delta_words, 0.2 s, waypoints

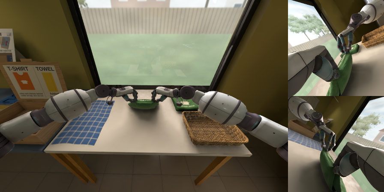R 78 447 585, -43 86 28, -72 -51 47, 0, tips 17 46 153, 25 65 155, 5 64 154. L -71 450 592, 43 87 26, -74 50 -46, 1, tips 19 -43 154, 25 -65 155, 6 -64 155. Base. Head 0 35. Camera 581, 0 57 82, 100 0 0

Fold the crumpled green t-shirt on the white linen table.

R down 15 near 17 tipaway 0t507529489i503478491m501492496 L left 1 down 15 near 17 tipaway 0 close 1t505470489i504522492m500509495 B500500500
